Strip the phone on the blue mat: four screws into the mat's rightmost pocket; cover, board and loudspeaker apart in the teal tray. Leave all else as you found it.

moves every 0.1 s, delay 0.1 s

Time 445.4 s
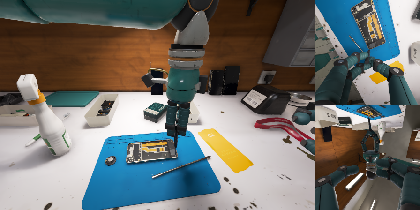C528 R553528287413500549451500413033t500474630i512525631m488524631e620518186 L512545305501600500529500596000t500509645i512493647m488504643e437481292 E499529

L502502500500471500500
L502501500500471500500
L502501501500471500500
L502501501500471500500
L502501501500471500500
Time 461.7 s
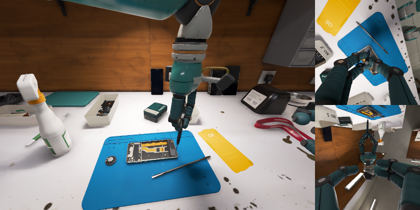C528 R553528287413500549451500413033t500474630i512525631m488524631e620518186 L513543309500600500441500419000t500509645i512493647m488504643e440473293 E499529

L502500498500552500500
L502500498500533500500
L501501500
L500501500
hold
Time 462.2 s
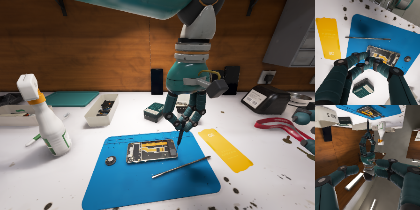C528 R553528287413500549451500413033t500474630i512525631m488524631e620518186 L514543308500600500406500467000t500509645i512493647m488504643e442472293 E499529

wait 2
L500501500
L500503501
L500504501
L500503500
L500502500
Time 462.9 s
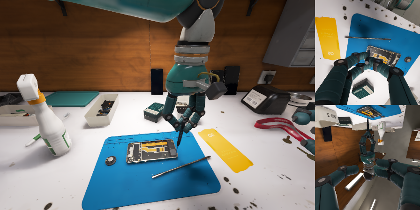C528 R553528287413500549451500413033t500474630i512525631m488524631e620518186 L514544309500600500406500466000t500509645i512493647m488504643e442473293 E499529

L500502500
L500503500
hold
L500500500
L500498500
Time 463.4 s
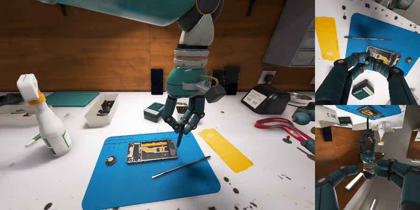C528 R553528287413500549451500413033t500474630i512525631m488524631e620518186 L514545308500600500406500466000t500509645i512493647m488504643e442473293 E499529

hold
hold
hold
hold
hold
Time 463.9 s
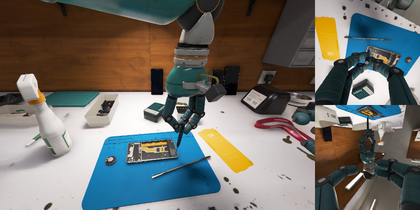C528 R553528287413500549451500413033t500474630i512525631m488524631e620518186 L514545308500600500406500467000t500509645i512493647m488504643e442473293 E499529

hold
hold
hold
hold
hold
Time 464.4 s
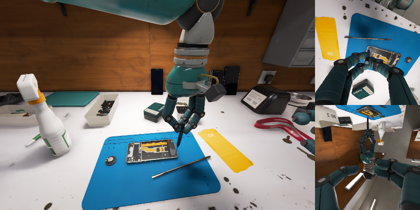C528 R553528287413500549451500413033t500474630i512525631m488524631e620518186 L514545308500600500406500466000t500509645i512493647m488504643e442473293 E499529

hold
hold
L500499500
hold
hold
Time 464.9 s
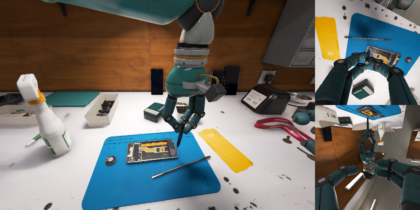C528 R553528287413500549451500413033t500474630i512525631m488524631e620518186 L514545308500600500406500467000t500509645i512493647m488504643e442473293 E499529

L500501499
L500502500
L500502500
L500500500
hold
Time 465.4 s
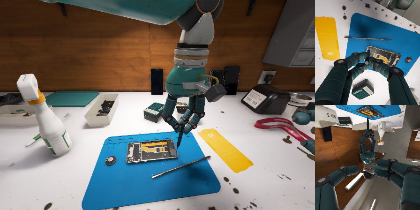C528 R553528287413500549451500413033t500474630i512525631m488524631e620518186 L514545308500600500406500466000t500509645i512493647m488504643e442473293 E499529

hold
hold
hold
hold
hold
L500500501500492500500
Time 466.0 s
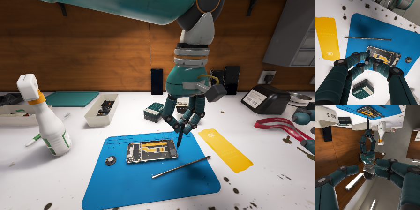C528 R553528287413500549451500413033t500474630i512525631m488524631e620518186 L514545308500600500406500467000t500509645i512493647m488504643e442473293 E499529

L499501501500480500500
L499502501500472500500
L498502502500469500500
L498502501501469500500
L498501500501469500500
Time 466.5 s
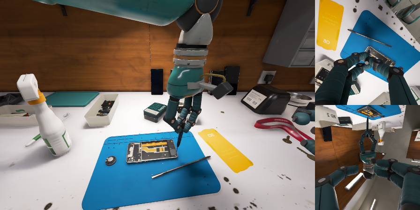C528 R553528287413500549451500413033t500474630i512525631m488524631e620518186 L514545309500600500424500435000t500509645i512493647m488504643e441474293 E499529

L498501501500469500500
L497502501500469500500
L497501500500469500500
L497501500500469500500
L497502500500469500500
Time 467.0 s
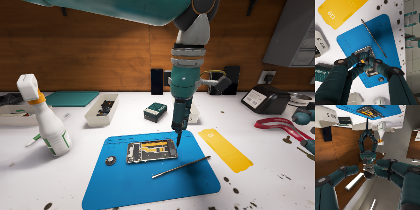C528 R553528287413500549451500413033t500474630i512525631m488524631e620518186 L513545309500600500472500404000t500509645i512493647m488504643e440474293 E499529

L497502500500469500500
L497501500500469500500
L498501500500469500500
L498502499500469500500
L498501499500469500500
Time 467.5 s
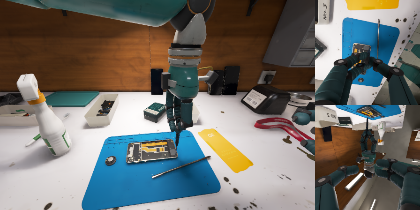C528 R553528287413500549451500413033t500474630i512525631m488524631e620518186 L511545309500600500530500405000t500509645i512493647m488504643e439475293 E499529

L499501499500470501500
L499502498500470501500
L499501497501469500500
L498501497501469500500
L499502498500469500500
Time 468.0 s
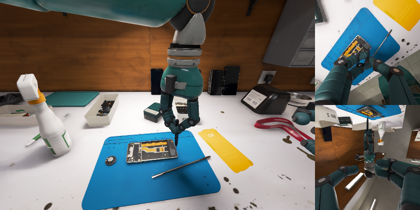C528 R553528287413500549451500413033t500474630i512525631m488524631e620518186 L511545309499600500577501436000t500509645i512493647m488504643e438476292 E499529

L499502498500469500500
L500501498500469500500
L500501498500470500500
L500502498500470500500
L500502497500469500500
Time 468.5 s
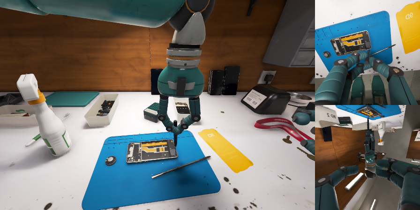C528 R553528287413500549451500413033t500474630i512525631m488524631e620518186 L510545308500600500599500489000t500509645i512493647m488504643e437478292 E499529

L500501497500469500500
L501501498500470500500
L501501498500477500500
hold
L500501500500498500500
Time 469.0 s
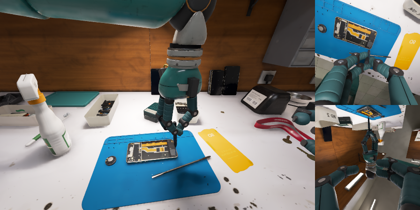C528 R553528287413500549451500413033t500474630i512525631m488524631e620518186 L510545306500600500591500541000t500509645i512493647m488504643e437479292 E499529

hold
hold
hold
L500501499500495500500
L501501499500487500500
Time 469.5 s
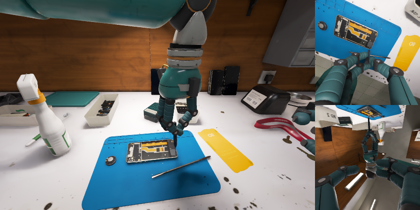C528 R553528287413500549451500413033t500474630i512525631m488524631e620518186 L510545306500600500590500543000t500509645i512493647m488504643e437479292 E499529

L501501499500483500500
L501502499500482500500
L500501499500482500500
L500501499500482500500
L501501499500481500500
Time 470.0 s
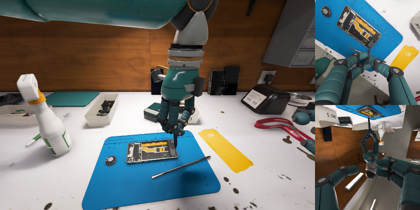C528 R553528287413500549451500413033t500474630i512525631m488524631e620518186 L511545306500600500574500567000t500509645i512493647m488504643e437480292 E499529

L501501499500481500500
L501501499500482500500
L501501499500482500500
L501501500500482500500
L501501500500482500500
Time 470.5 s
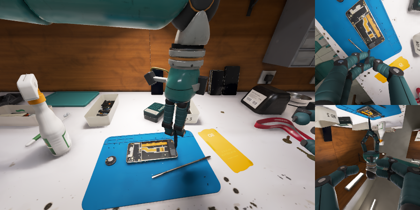C528 R553528287413500549451500413033t500474630i512525631m488524631e620518186 L511545305500600500547500589000t500509645i512493647m488504643e437481291 E499529

L501501500500482500500
L501501500500482500500
L501501500500481500500
L501501500500481500500
L501501500500482500500
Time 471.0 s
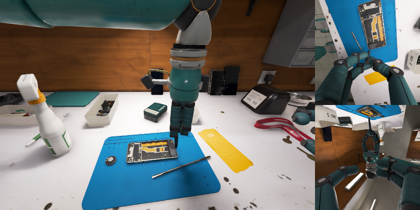C528 R553528287413500549451500413033t500474630i512525631m488524631e620518186 L512545305500600500514500599000t500509645i512493647m488504643e438483291 E499529

L502501500500482500500
L502501500500482500500
L501501500500482500500
L501501500500482500500
L501501501500481500500
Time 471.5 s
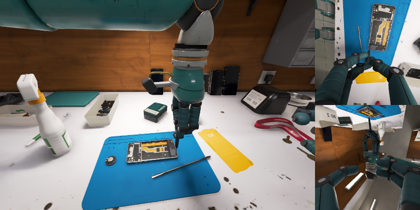C528 R553528287413500549451500413033t500474630i512525631m488524631e620518186 L513545305500600500480500598000t500509645i512493647m488504643e439484291 E499529

L501501501500481500500
L501501501500482500500
L501501501500482500500
L501502501500482500500
L501501501500482500500
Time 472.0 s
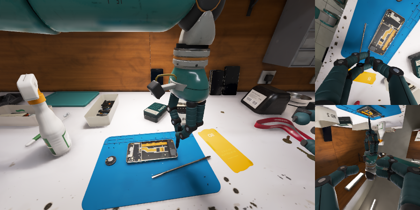C528 R553528287413500549451500413033t500474630i512525631m488524631e620518186 L513545306500600500448500585000t500509645i512493647m488504643e439485291 E499529

L501501501500482500500
L501501501500482500500
L500501501500482500500
L500501501500481500500
L500501501500481500500
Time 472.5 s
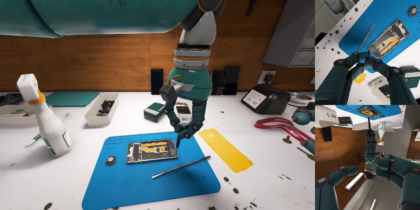C528 R553528287413500549451500413033t500474630i512525631m488524631e620518186 L514545306500600500422500563000t500509645i512493647m488504643e440487290 E499529

L501501501500482500500
L501501501500482500500
L500501501501482500500
L500501501501482500500
L500502501500482500500
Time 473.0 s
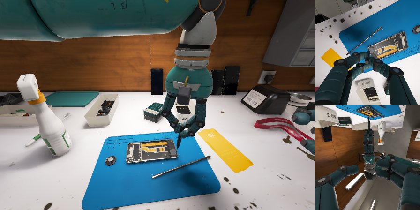C528 R553528287413500549451500413033t500474630i512525631m488524631e620518186 L514545307500600500405500533000t500509645i512493647m488504643e441488290 E499529

L500501501500482500500
L499501501500487500500
hold
L500501501500499500500
hold
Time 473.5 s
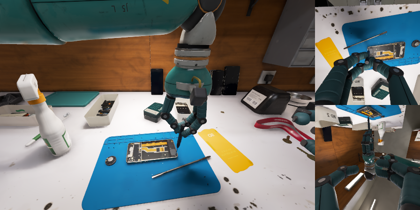C528 R553528287413500549451500413033t500474630i512525631m488524631e620518186 L514545307500600500400500508000t500509645i512493647m488504643e441489289 E499529

hold
L500497500
L500493500
L500493500
hold
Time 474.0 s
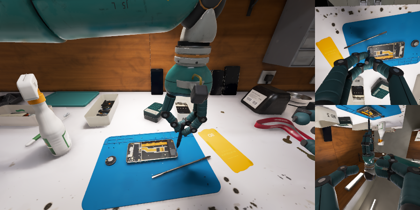C528 R553528287413500549451500413033t500474630i512525631m488524631e620518186 L514543307500600500400500508000t500509645i512493647m488504643e441489290 E499529

hold
hold
L501501501
L501502502
L501501502
hold
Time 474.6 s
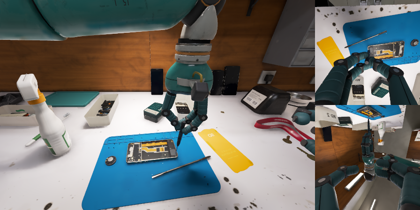C528 R553528287413500549451500413033t500474630i512525631m488524631e620518186 L514543308500600500400500508000t500509645i512493647m488504643e441488290 E499529

hold
hold
L500500498500523500500
L499500496500546500500
L498500496500555500500
L499500497499556501500
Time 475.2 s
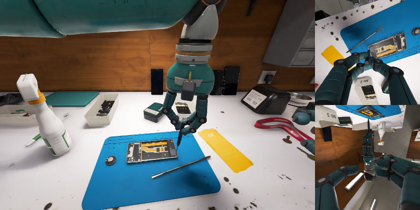C528 R553528287413500549451500413033t500474630i512525631m488524631e620518186 L514543307500600501408500540000t500509645i512493647m488504643e441487290 E499529

L498500497499556501500
L497500497500556500500
L496501498500556500500
L495500499500556500500
L495500500499556500500
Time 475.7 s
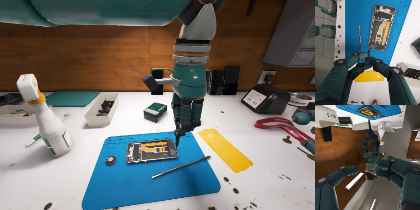C528 R553528287413500549451500413033t500474630i512525631m488524631e620518186 L513543305500600501489499599000t500509645i512493647m488504643e439482291 E499529

L496500501499556500500
L496500502500556500500
L496499502500556500500
L497499503500556500500
L497500503500556500500
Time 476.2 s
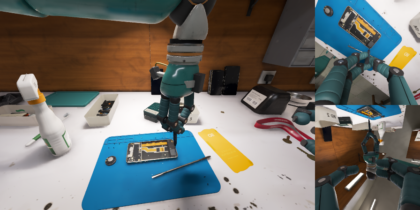C528 R553528287413500549451500413033t500474630i512525631m488524631e620518186 L510543306500600500581499559000t500509645i512493647m488504643e436479292 E499529

L498500504500556500500
L499500504500556500500
L501500504500556501500
L502500504500556501500
L503500505499556500500
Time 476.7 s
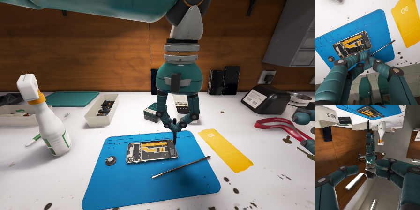C528 R553528287413500549451500413033t500474630i512525631m488524631e620518186 L510543308500600500591500460000t500509645i512493647m488504643e436476292 E499529

L503500504499556500500
L503500503500556500500
L503500502500556500500
L504500500500556500500
L504500500500556500500
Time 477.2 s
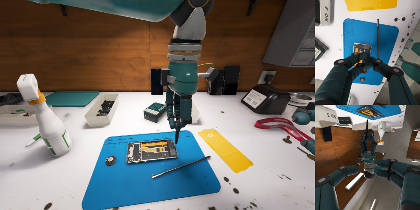C528 R553528287413500549451500413033t500474630i512525631m488524631e620518186 L511543310500600500511500401000t500509645i512493647m488504643e439474293 E499529

L504500499500556500500
L504500499500556500500
L503500498500556500500
L502500498499552500500
L501499499499532500500
